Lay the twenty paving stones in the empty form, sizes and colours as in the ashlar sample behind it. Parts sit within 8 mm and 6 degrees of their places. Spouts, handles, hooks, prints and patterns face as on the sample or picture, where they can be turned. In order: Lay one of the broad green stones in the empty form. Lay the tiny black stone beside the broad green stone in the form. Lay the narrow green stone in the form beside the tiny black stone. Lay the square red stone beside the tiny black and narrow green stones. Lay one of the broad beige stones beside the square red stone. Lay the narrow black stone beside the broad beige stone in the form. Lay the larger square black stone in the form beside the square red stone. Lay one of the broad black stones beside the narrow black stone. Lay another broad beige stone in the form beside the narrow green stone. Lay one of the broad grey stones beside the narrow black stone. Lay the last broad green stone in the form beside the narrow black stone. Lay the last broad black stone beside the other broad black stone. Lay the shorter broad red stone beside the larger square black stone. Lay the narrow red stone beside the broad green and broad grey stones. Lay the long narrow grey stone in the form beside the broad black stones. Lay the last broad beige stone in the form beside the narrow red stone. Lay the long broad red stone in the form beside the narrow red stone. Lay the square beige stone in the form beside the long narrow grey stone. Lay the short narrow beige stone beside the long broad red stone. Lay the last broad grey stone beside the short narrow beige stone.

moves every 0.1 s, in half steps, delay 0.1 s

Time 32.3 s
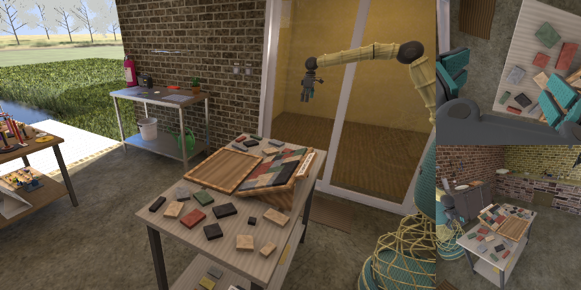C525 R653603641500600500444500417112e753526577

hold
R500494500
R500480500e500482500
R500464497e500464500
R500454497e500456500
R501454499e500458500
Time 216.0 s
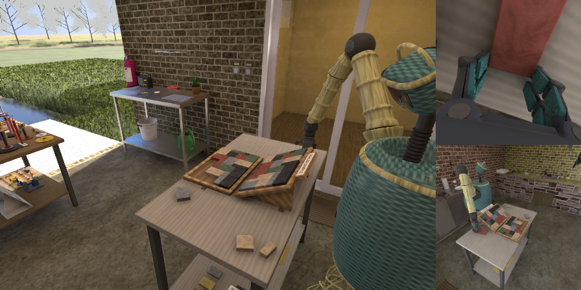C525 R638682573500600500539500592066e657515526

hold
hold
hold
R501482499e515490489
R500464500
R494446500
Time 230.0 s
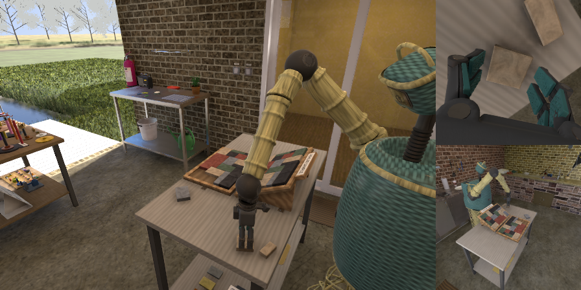C525 R525676417499600500489500401079e578528477

R501516499
R500508500
R500502500
hold
R500500500500500500476
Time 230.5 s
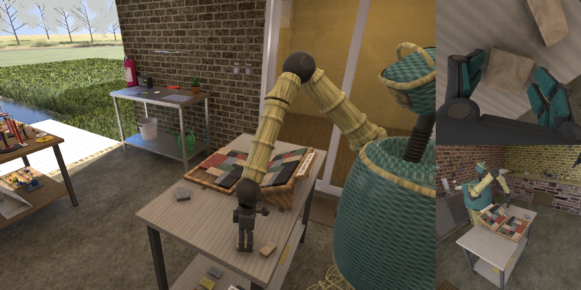C525 R525679417499600500488500401079e576529475

hold
hold
hold
hold
hold
R500484500
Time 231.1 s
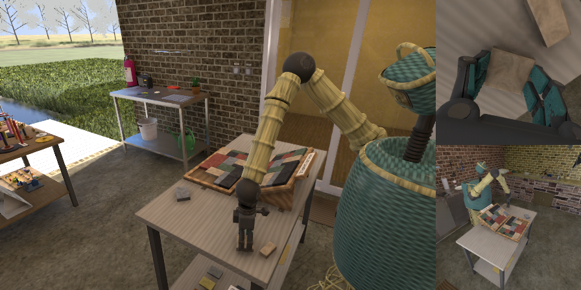C525 R525679417499600500488500401065e576529475

R500464500
R499442507500496500500
R495430517500492500500e538484550
R489446536499486499500e531498565
R485470553499482499500e521512567
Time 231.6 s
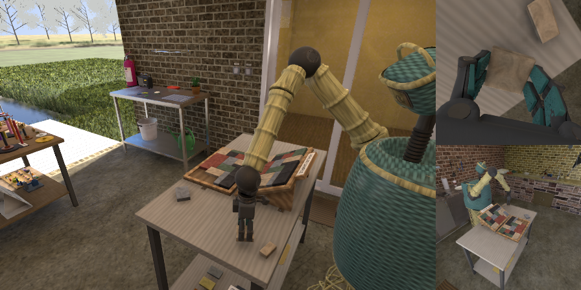C525 R524666420499600500493500400065e582525481

R480490565501480499500e514520566
R476496572503480500500
R477498574500480500500
R476498575500478500500
R477500576500478500500e516528563
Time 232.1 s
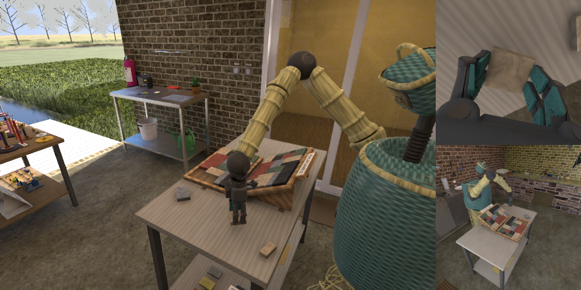C525 R518664439500600500512500401065e587530500

R477500576501480501500e516528563
R476498575501480501500
R477498574500478500500
R477498574500480500500
R476498575501480501500e518530549
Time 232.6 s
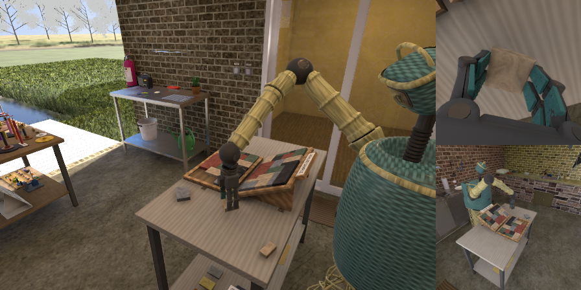C525 R511664460500600500532500405065e591538517

R476498575501480501500
R477500574500478500500
R476498575500478500500
R477498574501480501500e516530539
R477498574501480501500
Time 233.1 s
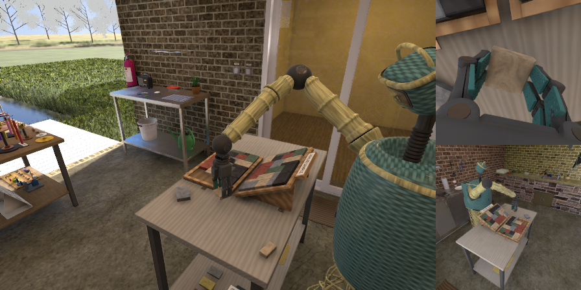C525 R504664481500600500551500414065e596547530

R476498575500480500500
R476498575500480500500
R477498576501478501500e513530530
R477500574501478501500e510534531
R476500575501480501500
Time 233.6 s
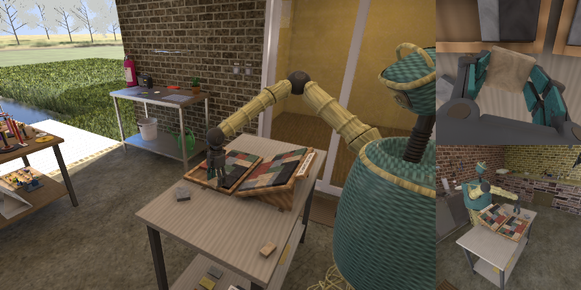C525 R498664502500600500567500426065e600555539

R476504575500480500500
R477508574500480500500
R478512566501480501500
R482514556501480501500e498532517
R488510538501484501500e499526513
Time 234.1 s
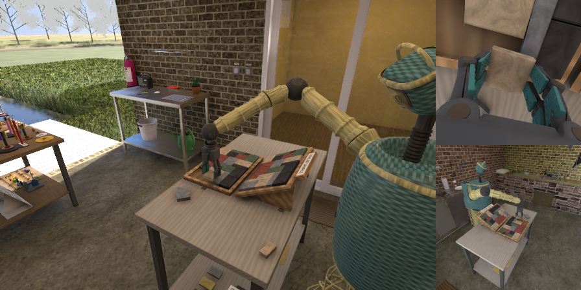C525 R491667521500600500580500440065e600564546

R493506523501490501500e499514507
R498500509
R499498501500498500500
hold
R500498500
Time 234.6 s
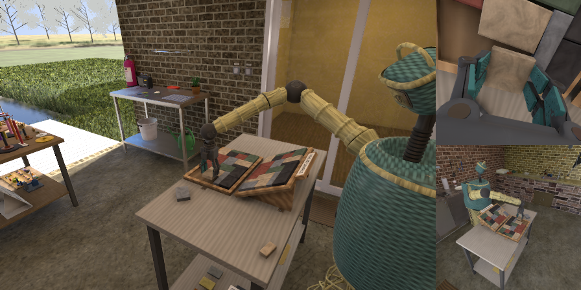C525 R490668526500600500584500446065e600568548

R501498499
R501504499
R499510499
R499514499
R500516500
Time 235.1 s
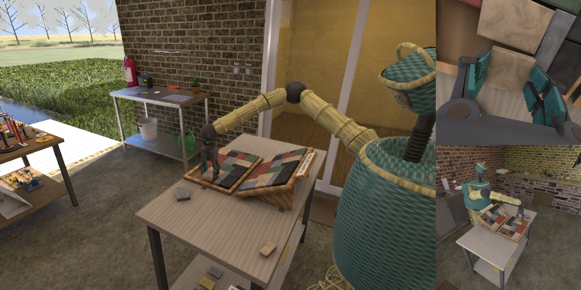C525 R490670526500600500584500446065e600568548

R508514500
R514510502
R511508502
R506508500
hold
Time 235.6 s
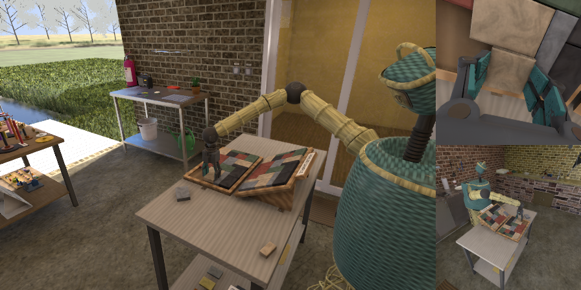C525 R492674526499600500584500446065e600569549

R499502499501500499510
R499500499500500500503
R499498499500500500500
hold
R500500500
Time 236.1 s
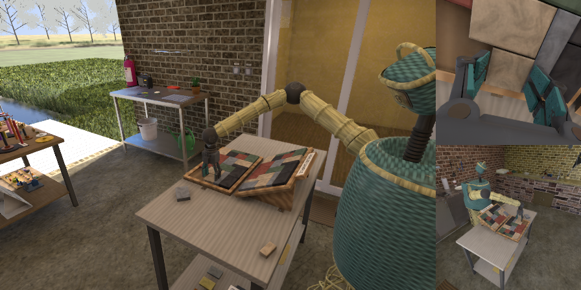C525 R492675526500600500584500446068e600570548

hold
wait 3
R501492499
R503482497500500500478
R505472488e510490501
R510470477500502500500
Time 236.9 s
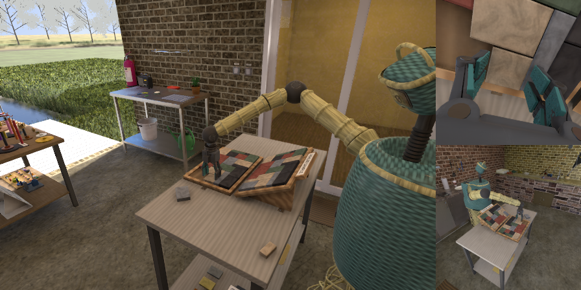C525 R492672526500600500584500446065e600569548

R519478455500504500500
R529488432500506500500
R536494414500506500500e504472487
R541498406500504500500e502472486
R544500403499506499500e499470480
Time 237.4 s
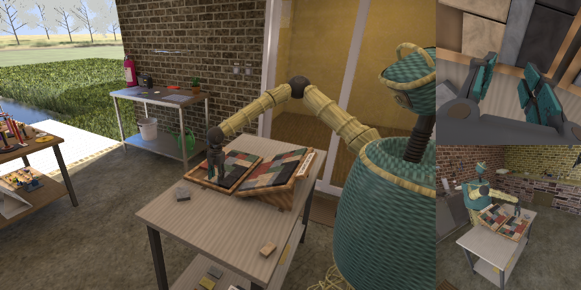C525 R499668509499600501582501442046e603562546

R544500403499506499500e494468476
R544498400499506499500e491468474
R543498401499506499500e488470471
R544500403499504499500e485472468
R543500401499504499500e481470464
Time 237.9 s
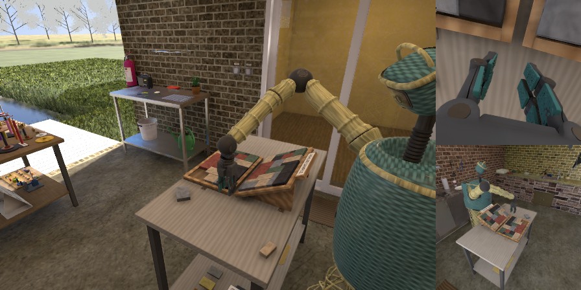C525 R512668482500600500578501438046e601553539

R543498401500506500500e479470460
R544500400500506500500e476472457
R544500403499506499500e475472453
R543500404499506499500e473470449
R543500401499506499500e471472445
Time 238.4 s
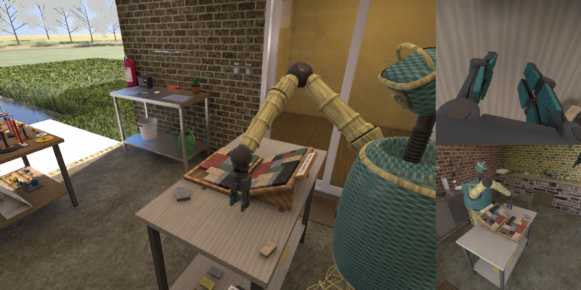C525 R524668456500600501575501434046e595544527

R544498400499506499500e471472442
R543500401e470474438
R544502403500504500500e468474434
R543506401500506500500e466478430
R543510404499506499500
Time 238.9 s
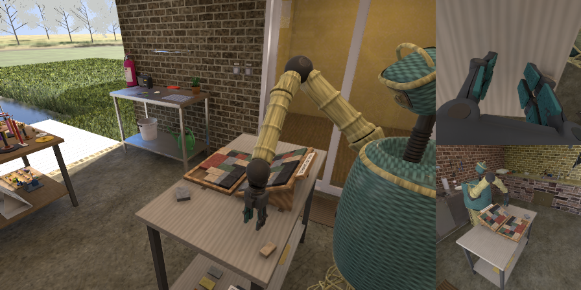C525 R537669429500600501571501430046e587535509

R539514411497506500500
R533516424497506500500e471490434
R523512448e478498456
R513508471499502499500e489500474
R506504487e494500489
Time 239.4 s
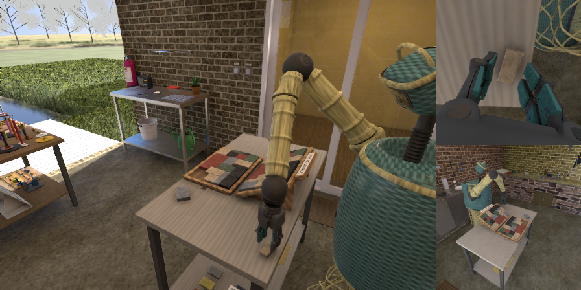C525 R546672409500600500568501427046e579531489

Re497502500
hold
hold
hold
R499508501
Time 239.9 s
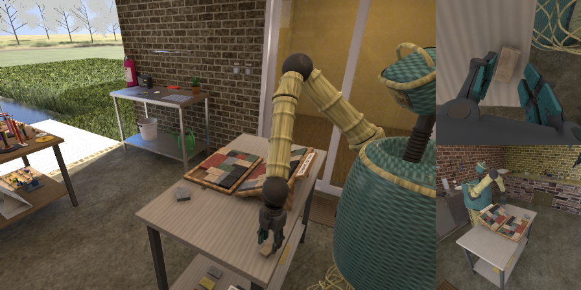C525 R546673408500600500568500426046e579531488

R497518503
R497524503
R499524501
R500518500e490508494
R500510500e494506497
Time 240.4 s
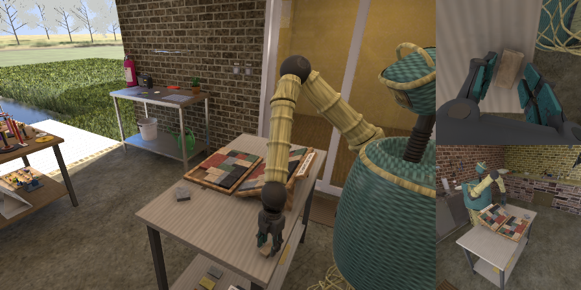C525 R546678409500600500568500427046e576533486

Re499502499
R500500500
R500500500501500501475
hold
hold
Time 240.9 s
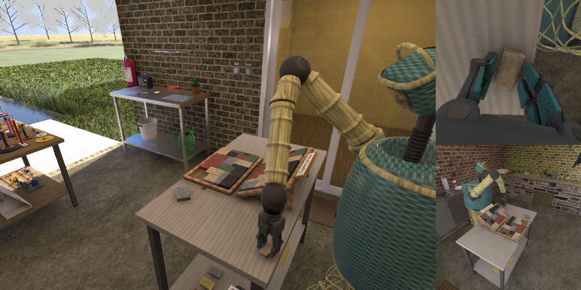C525 R545679409500600500568501427040e576533485

hold
hold
hold
R500482500
R500464500500502500500e520490523
R496442507500504500500
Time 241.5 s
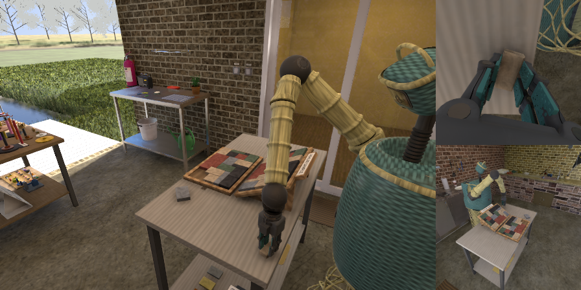C525 R545677409500600500568501426031e576532485

R492432517500506500500
R485448532499512499500
R477474547499516499500e527500545
R467490561500518500500e521506546
R466496569500518500500e521506543
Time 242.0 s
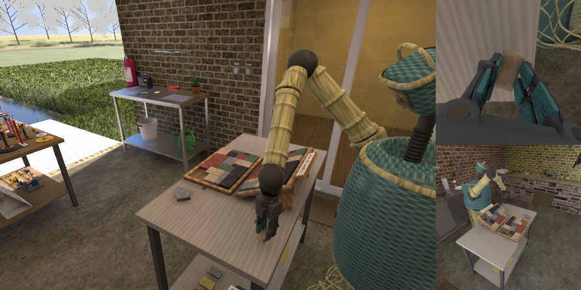C525 R542664416500600500561500421031e586529496

R467500570501518501500e521506540
R467500570501518501500
R466500571501518499500
R466500571501518499500
R464498570501518501500e519510533
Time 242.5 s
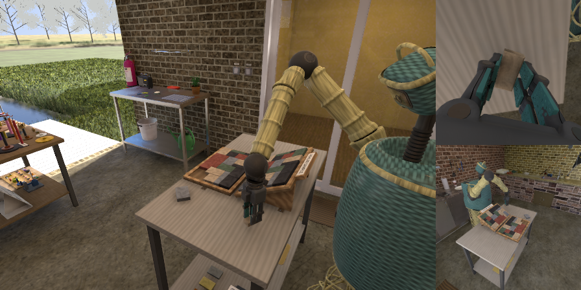C525 R533664435500600500546500411031e591531508

R466498571501518501500e519512536
R466498571501518501500e517510532
R467500570501518501500e516510527
R466500569500518500500
R466498569500518500500
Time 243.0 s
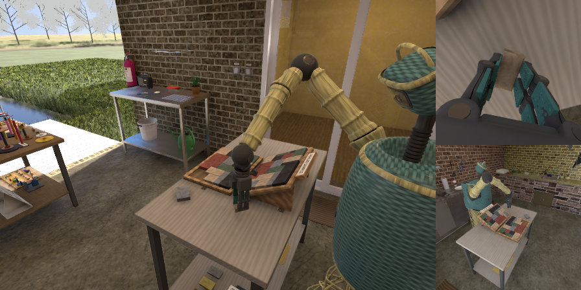C525 R523664455500600500530500405031e596535518

R466498571501518501500
R466498571501518501500e508514524
R466500571500518500500e507518525
R466500571500518500500e505516521
R466500571501518501500e504516520
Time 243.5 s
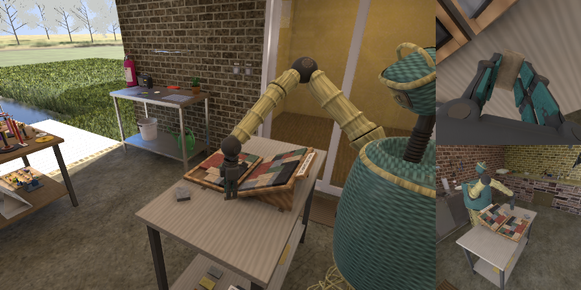C525 R513664474500600499513499401031e599539525

R466498569501518501500e504516517
R466498569501518501500e501516514
R466498571501518501500e499516516
R466498571500518500500e498516514
R467500570500518500500e495518512
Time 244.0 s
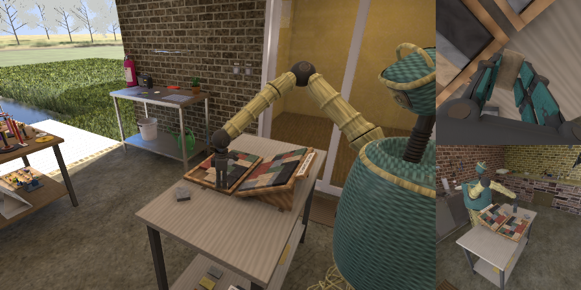C525 R504664494500600500496500400031e600544530

R466500571503518500500e495520512
R466498571503518500500
R466500569501518501500
R466498569501518501500
R467498570500518500500e489524512
